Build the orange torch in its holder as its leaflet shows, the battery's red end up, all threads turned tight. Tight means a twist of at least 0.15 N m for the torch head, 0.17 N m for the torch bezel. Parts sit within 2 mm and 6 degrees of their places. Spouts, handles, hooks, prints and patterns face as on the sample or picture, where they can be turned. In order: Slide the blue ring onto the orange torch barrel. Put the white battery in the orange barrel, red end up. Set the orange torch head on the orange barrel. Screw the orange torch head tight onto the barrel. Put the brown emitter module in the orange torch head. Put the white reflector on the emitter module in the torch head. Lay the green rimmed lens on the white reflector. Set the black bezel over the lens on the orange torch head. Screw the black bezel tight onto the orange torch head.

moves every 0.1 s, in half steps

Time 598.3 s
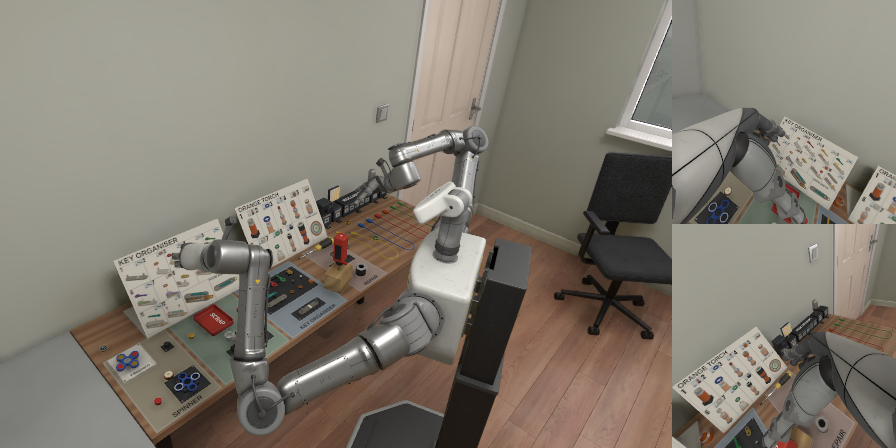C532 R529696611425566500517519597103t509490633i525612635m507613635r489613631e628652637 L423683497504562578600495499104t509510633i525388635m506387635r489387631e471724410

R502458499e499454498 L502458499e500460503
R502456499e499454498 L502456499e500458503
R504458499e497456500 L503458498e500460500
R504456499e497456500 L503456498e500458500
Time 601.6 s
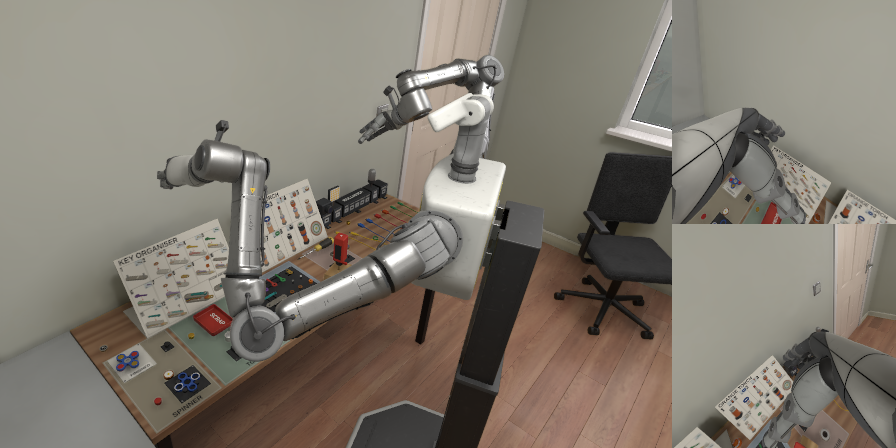C532 R529639611425566500517519597103t509490633i525612635m507613635r489613631e628592637 L422626497504562578600495499104t509510633i525388635m506387635r489387631e471666409

B505525497
B508539495
L489504481 B510549494
B512555493
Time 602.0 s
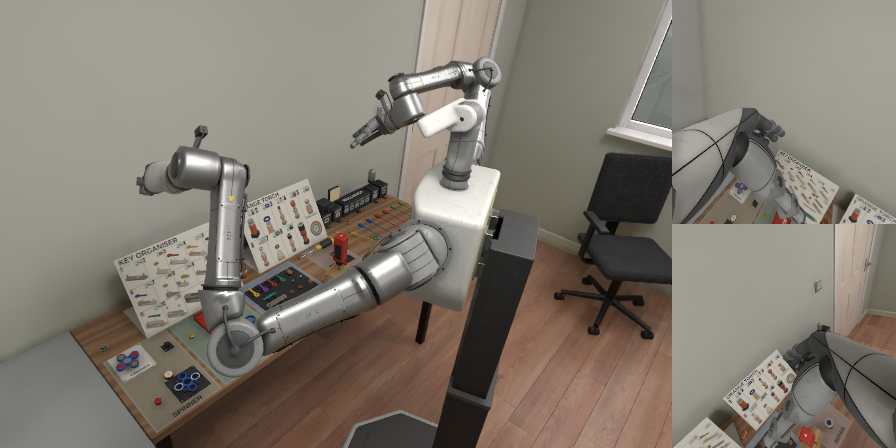C532 R520639597425566501518519596103t509490633i525612635m507613635r489613631e621590623 L412626484505562578600495498104t509510633i525388635m506387635r489387631e462666398

B512558493
B511556493
B510550493
B508539495
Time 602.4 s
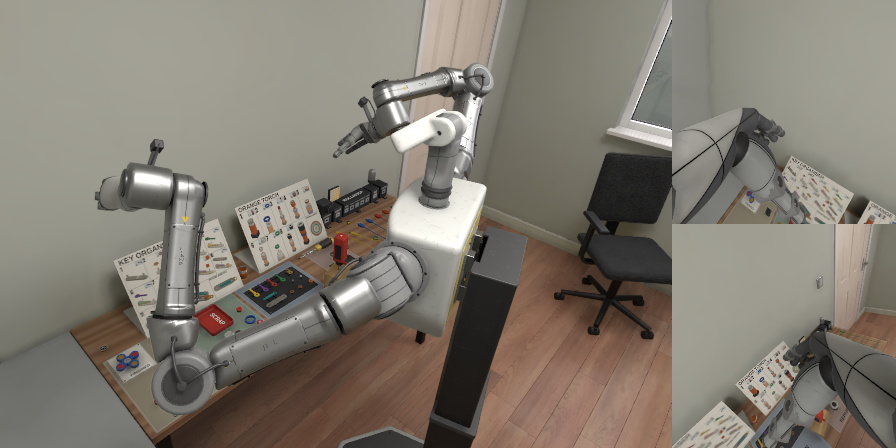C532 R509639578425566503520519596103t509490633i525612635m507613635r489613631e610592604 L398626468507562578600495495104t509510633i525388635m506387635r489387631e446666382

B505526497
B502512499
hold
hold
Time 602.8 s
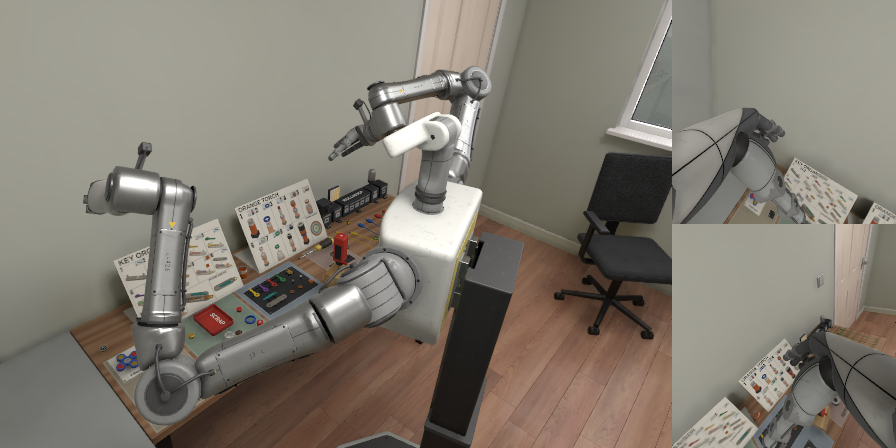C532 R507639575425566503521519596103t509490633i525612635m507613635r489613631e607593598 L396626466507562578600495495104t509510633i525388635m506387635r489387631e441665377

hold
hold
hold
hold
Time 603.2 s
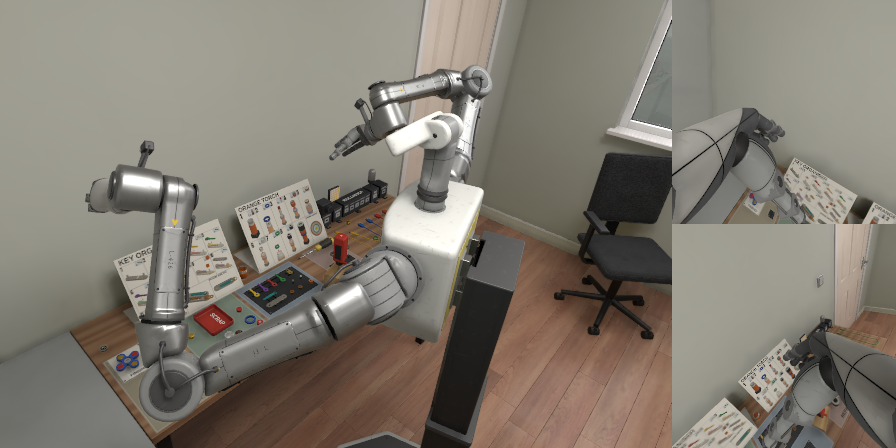C532 R507639575425566503521519596103t509490633i525612635m507613635r489613631e607592598 L396626466507562578600495495104t509510633i525388635m506387635r489387631e441666377

hold
hold
hold
hold
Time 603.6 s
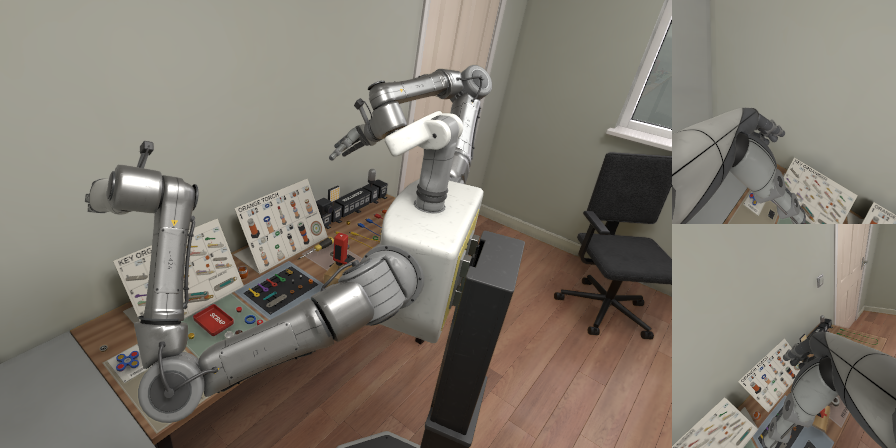C532 R507639576425566503521519596103t509490633i525612635m507613635r489613631e607592598 L396626466507562578600495495104t509510633i525388635m506387635r489387631e441666377

Rm500499500
Ri498500500m499487501r500493501
Ri495500500m498454486r499465497
Ri493500500m499443464r500436470
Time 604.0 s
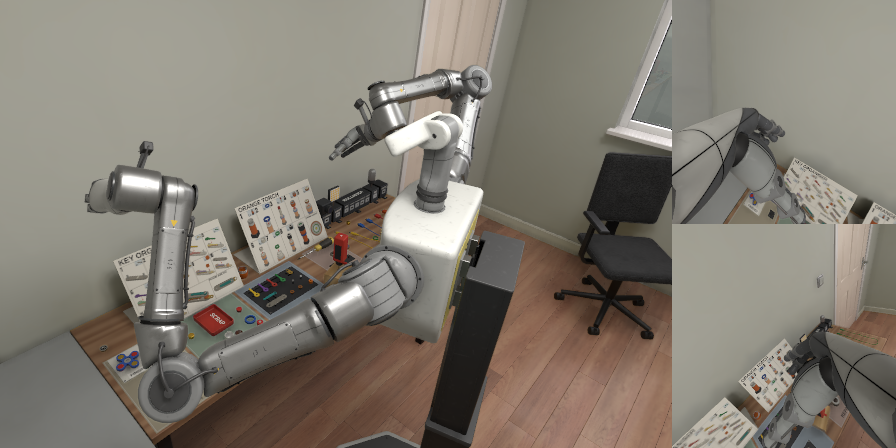C532 R507639575425566503521519596089t509490633i521612635m505578628r487587631e607592598 L396626466507562578600495495104t509510633i525388635m506387635r489387631e441666377

Ri494500499m501455452r500442450
Rm501481465r503472448
hold
hold
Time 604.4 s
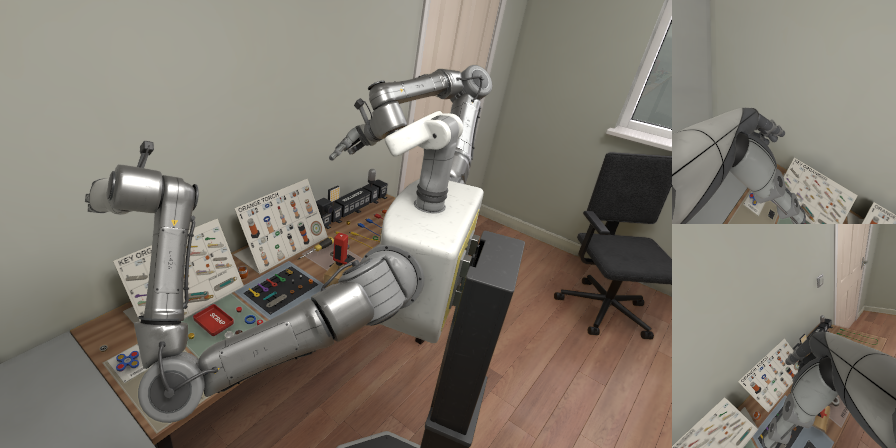C532 R507639575425566503521519596071t509490633i517608636m506547585r489543574e607592598 L396626466507562578600495495104t509510633i525388635m506387635r489387631e441666377

Rm501500495r500500496
Rr500500498
R502500499497500502500
R500500497494502505500
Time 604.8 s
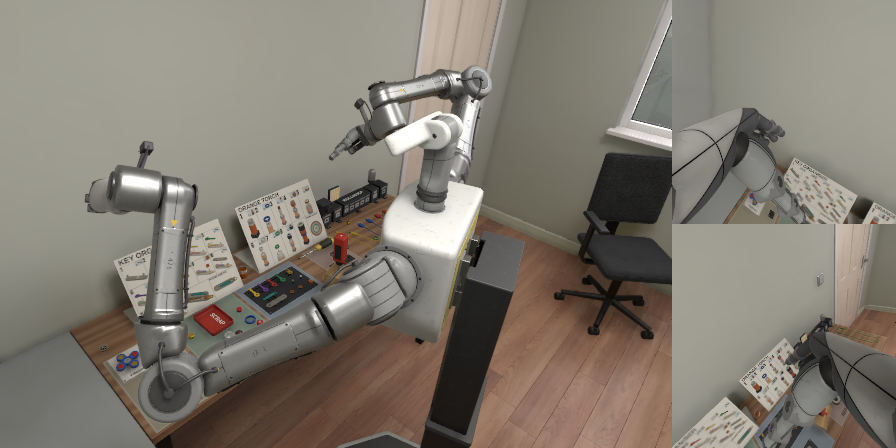C532 R507639575424566502521521596071t509490633i517608636m507547581r489543571e607592598 L396626466507562578600495495104t509510633i525388635m506387635r489387631e441666377

R496500495489504509500
R493502495483506514500
R492502493478510517500
R491502492472512522500
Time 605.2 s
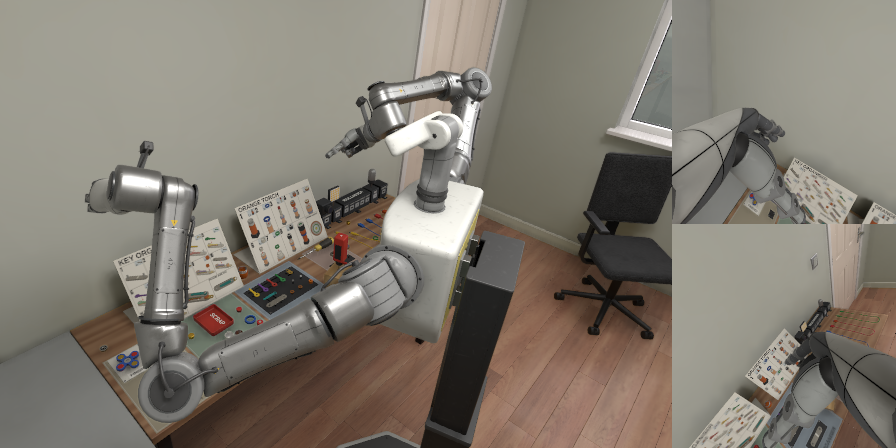C532 R504639574418557499523536590071t509490633i517608636m507547581r489543571e607594599 L396626466507562578600495495104t509510633i525388635m506387635r489387631e441666377

R488502491466514524500
R488502491461516528500
R487500493455518530500
R487500493449522532500
